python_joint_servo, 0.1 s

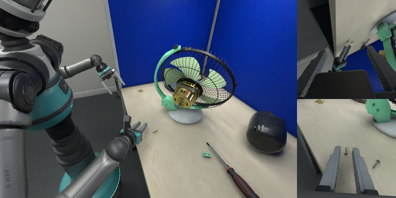R joints -8 52 -28 124 -114 22 -29, 349 -62 30, 54 74 -39, 81 -59 0, 22. L joints -34 40 33 131 -81 73 -86, 273 200 98, 39 -75 -53, 89 17 42, 80. Torso joints 157. Camera 256 -515 507, 22 78 -58, 95 -30 -3
right.servo_j([-0.142, 0.907, -0.486, 2.170, -1.998, 0.386, -0.514])
right.gripper.move(0.022)
left.servo_j([-0.590, 0.695, 0.579, 2.291, -1.416, 1.269, -1.494])
left.gripper.move(0.080)
torso.move(0.157)

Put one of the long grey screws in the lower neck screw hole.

right.servo_j([-0.128, 0.843, -0.508, 2.123, -2.041, 0.391, -0.519])
left.servo_j([-0.590, 0.695, 0.579, 2.292, -1.417, 1.268, -1.494])
